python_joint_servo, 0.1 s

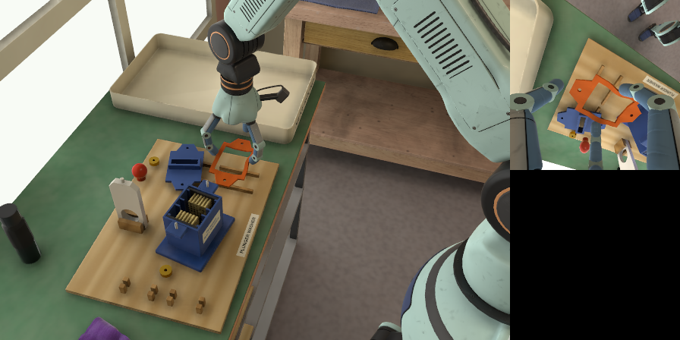R joints 6 38 99 2 35 -118, 496 -54 97, 0 0 -100, -36 93 0, 88, tips 0 -59 146, 40 25 147, -41 26 147. Torso joints 271. Base. Camera 4 525 814, 42 -55 -72, -79 -62 1
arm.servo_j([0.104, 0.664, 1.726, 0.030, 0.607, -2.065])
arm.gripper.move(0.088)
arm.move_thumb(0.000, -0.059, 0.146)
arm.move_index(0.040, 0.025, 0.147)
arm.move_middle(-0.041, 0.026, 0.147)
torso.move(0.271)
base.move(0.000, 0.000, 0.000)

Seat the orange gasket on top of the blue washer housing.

arm.servo_j([0.061, 0.562, 1.757, 0.017, 0.678, -1.977])
arm.gripper.move(0.073)
arm.move_index(0.037, 0.024, 0.147)
arm.move_middle(-0.039, 0.025, 0.147)
